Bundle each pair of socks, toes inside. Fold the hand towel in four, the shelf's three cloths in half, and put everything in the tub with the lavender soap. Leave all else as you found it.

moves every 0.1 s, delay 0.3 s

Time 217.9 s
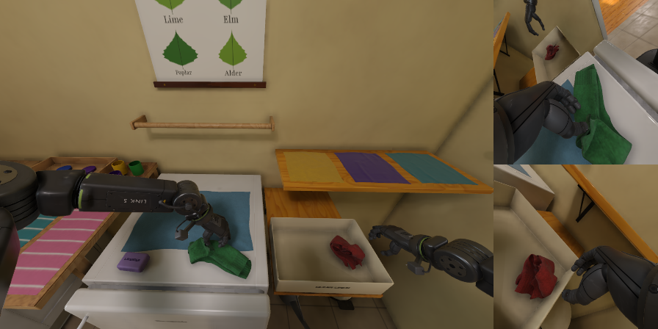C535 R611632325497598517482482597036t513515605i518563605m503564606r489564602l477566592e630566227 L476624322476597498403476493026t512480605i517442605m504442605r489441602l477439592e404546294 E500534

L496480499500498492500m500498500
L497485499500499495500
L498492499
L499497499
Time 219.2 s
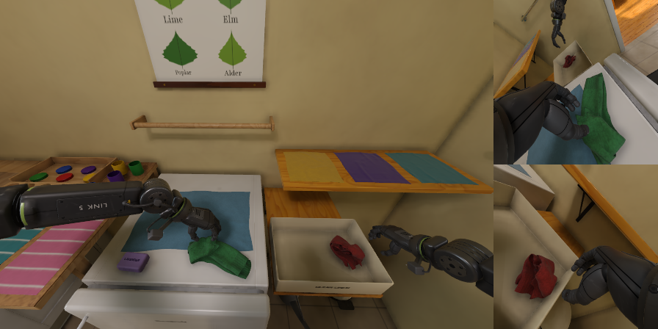C535 R611632325497598517482482597036t513515605i518563605m503564606r489564602l477566592e630566227 L469616321497600500401497484035t512484605i517437605m503437605r489436602l477435592e388549279 E500534

L488521494502495493500
L491522495502496494500
L495520497502497495500
L497518498501498497500
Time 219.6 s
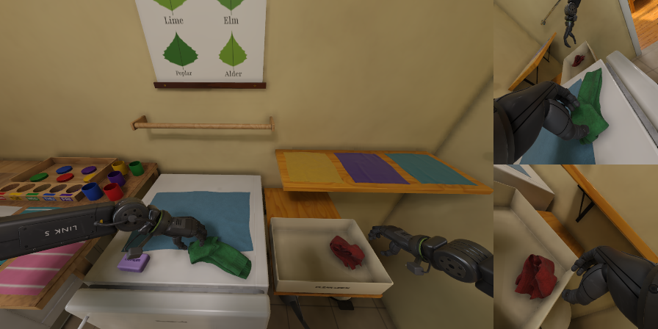C535 R611633325497598518482482597036t513515605i518563605m503564606r489564602l477566592e631566227 L460623318511599503404512473035t512484605i517437605m503436605r489436602l477435592e380556267 E500534

L499516499
L499515499500499499500
L500513499
L500512499
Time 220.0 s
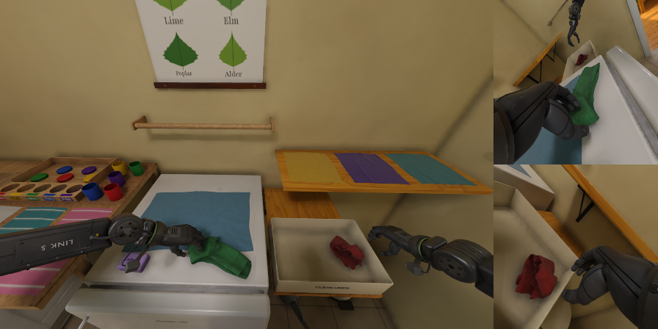C535 R611633325497598517482482597036t513515605i518563605m503564606r489564602l477566592e631566227 L458629318516599505406517470035t512484605i517437605m503436605r489436602l477435592e379559265 E500534

L500510499
L499507499
hold
Lt501501500i500499500
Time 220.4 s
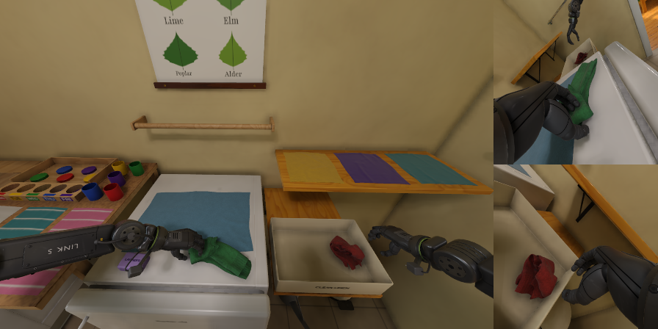C535 R611633325497598517482482597036t513515605i518563605m503564606r489564602l477566592e630566227 L458633318517598505407518469035t512484605i517437605m503437605r489436602l477435592e380561266 E500534

Lt501502500
hold
Lr501500499
Lt501503501
Li501500500
hold
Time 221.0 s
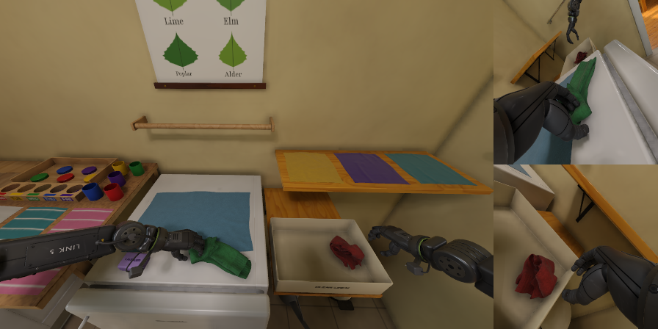C534 R611633325497598518482482597036t513515605i518563605m503564606r489564602l477566592e630566228 L458634318517598506406518469035t512484604i517436605m504436605r490436602l477435592e380562267 E500534

hold
Lt501504501r499500501
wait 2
Li499500501
Lt500501500i499500500r500503500l500503500
Lt501490498i499506499m500503499r500506500l500505500
Lt502479495i500511498m500506499l500505500
Lt503468489i500517496m500509498
Lt504468485i500519494m500511498r500504500l500503500
Lt501485493i499512496m500508499r500505500l500505500
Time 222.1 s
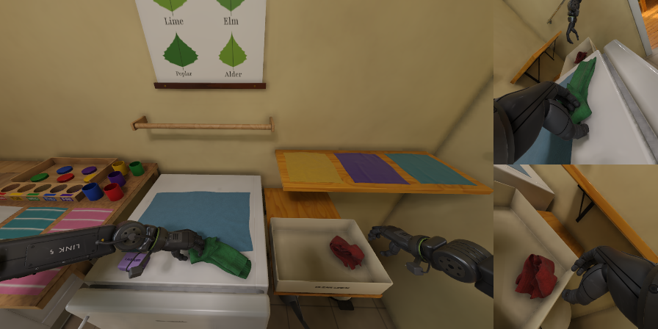C534 R611633325497598518482482597036t513515605i518563605m503564606r489564602l477566592e630566228 L458634318517598505406518469029t513480604i517439605m504437604r489439602l477438592e380562267 E500534

Lt500497500i499508498m500505500r500505500l500506500
Lt499503502i499505499m500503500r500505500
Lm500504501l500503500
Lt500503502i500504500m500503501r501504500l500503500
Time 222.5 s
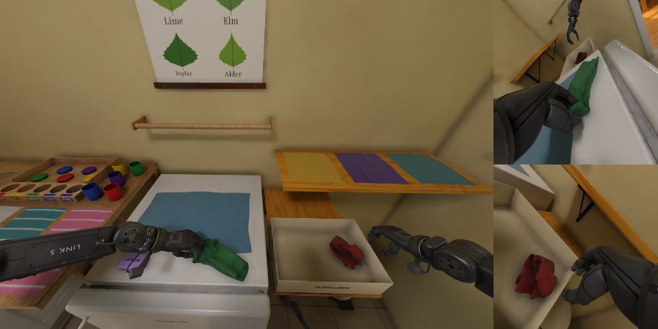C534 R611633325497598518482482597036t513515605i518563605m503564606r489564602l477566592e630566228 L458634318517598506407518469003t514461599i517446604m503444603r489444602l477444592e380562266 E500534

Lt501495499i500507499m500504500
Lt502484492i500512496m500507498r500503499
Lt503475485i500517493m500510497r500504499l500502500
Lt503476486
Lt504475484i499519492m501510497
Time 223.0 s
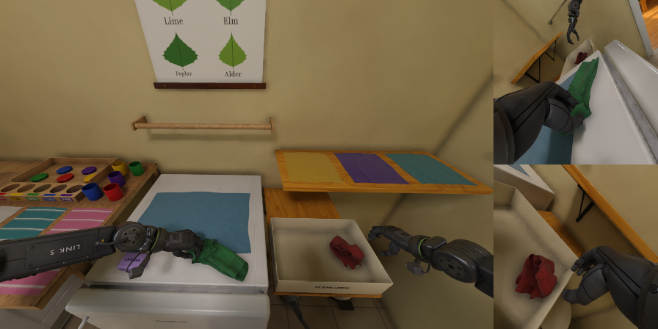C534 R611633325497598518482482597036t513515605i518563605m503564606r489564602l477566592e630566228 L458634318517598506407518469003t514463601i517448604m503447604r489448602l477448592e379562266 E500534

Lt503474484m501510497r500503500l500501500
Lt503474483i498521491m501511497r500503500l500502500
Lr500503500
Lt504473482r500504500
Li498522490m500511496l500501500
Ll500501500
Lm500511496
Lm501511496r501503499l500501500
